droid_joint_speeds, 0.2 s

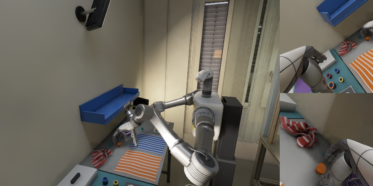R joints 67 14 -56 66 -147 65 -133, 719 117 56, 6 2 -100, 96 26 7, 49, tips 13 18 134, 25 83 135, 6 83 135, -11 84 132. L joints -1 85 23 133 77 -82 41, 489 465 315, 0 0 -100, -100 0 0, 104, tips 9 10 133, 25 -112 135, 7 -113 135, -11 -113 131. Torso joints 753. Base. Camera 159 1179 831, 31 -91 -28, -95 -32 -1

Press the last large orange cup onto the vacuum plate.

[0.00, 0.01, 0.00, 0.01, 0.00, 0.00, 0.00, 0.53, 0.000, 0.000, 0.000, 0.000, 0.000, 0.000, 0.000, 0.000, 0.000, 0.000, 0.000, 0.000, 0.00, 0.00, 0.00, 0.00, 0.00, 0.00, 0.00, 0.00, 0.000, 0.000, 0.000, 0.000, 0.000, 0.000, 0.000, 0.000, 0.000, 0.000, 0.000, 0.000, 0.000, 0.000, 0.000, 0.00]
